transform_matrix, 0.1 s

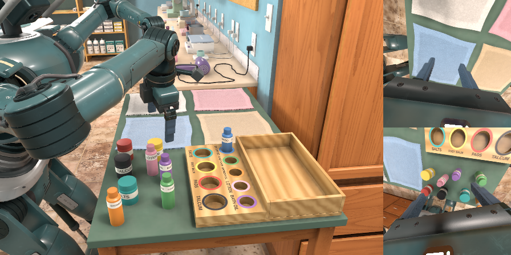R 384 -156 191, -7 25 -97, 33 -91 -26, 110. L 379 229 155, 0 0 -100, 100 -1 0, 58. Base. Camera 396 -853 522, 8 89 -45, 99 -11 -2
right matrix: 0.943 0.326 -0.065 0.384 0.331 -0.909 0.254 -0.156 0.024 -0.261 -0.965 0.191; gripper: 0.110
left matrix: 0.008 1.000 0.003 0.379 1.000 -0.008 -0.002 0.229 -0.002 0.003 -1.000 0.155; gripper: 0.058
base: 0.000 0.000 0.000

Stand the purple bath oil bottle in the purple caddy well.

right matrix: 0.976 0.213 -0.050 0.385 0.219 -0.961 0.170 -0.152 -0.012 -0.176 -0.984 0.180
left matrix: 0.008 1.000 0.003 0.379 1.000 -0.007 -0.003 0.229 -0.003 0.003 -1.000 0.154
